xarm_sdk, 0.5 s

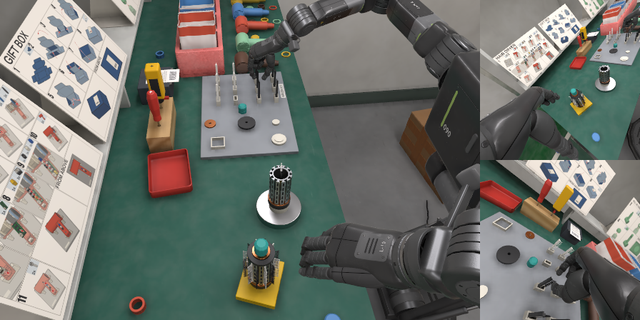R 497 -430 119, 9 -1 -100, 99 -14 9, 7, tips 15 31 124, 16 62 125, 7 44 75, -10 40 66, -22 39 60. L 435 350 334, -9 -15 -98, -86 50 0, 96, tips 15 12 123, 21 -106 124, 4 -106 125, -13 -107 122, -28 -104 102. Base. Camera 594 593 840, -1 -67 -74, -100 6 -3
right.set_servo_cartesian([497.3, -430.2, 118.6, 174.8, -0.1, 81.9])
right.set_gripper_position(63)
right.move_thumb(15.2, 31.0, 124.4)
right.move_index(15.7, 62.4, 125.3)
right.move_middle(6.7, 43.7, 74.7)
right.move_ring(-10.0, 40.3, 66.0)
right.move_little(-21.6, 39.4, 59.6)
left.set_servo_cartesian([435.4, 350.0, 333.7, 179.9, -10.2, -120.1])
left.set_gripper_position(850)
left.move_thumb(15.1, 12.0, 123.1)
left.move_index(21.1, -105.7, 124.2)
left.move_middle(4.0, -106.2, 125.3)
left.move_ring(-12.5, -106.9, 121.5)
left.move_little(-28.1, -104.4, 102.2)
base.move(0.0, 0.0, 0.0)

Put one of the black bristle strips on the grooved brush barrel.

right.set_servo_cartesian([496.8, -431.1, 101.0, 175.1, 0.2, 81.5])
right.set_gripper_position(2)
right.move_thumb(15.3, 40.2, 124.4)
right.move_index(16.8, 53.6, 125.4)
right.move_ring(-10.1, 40.4, 66.1)
right.move_little(-21.4, 39.4, 59.6)
left.set_servo_cartesian([435.5, 349.9, 333.7, 179.9, -10.3, -120.1])
base.move(0.0, -0.1, 0.0)
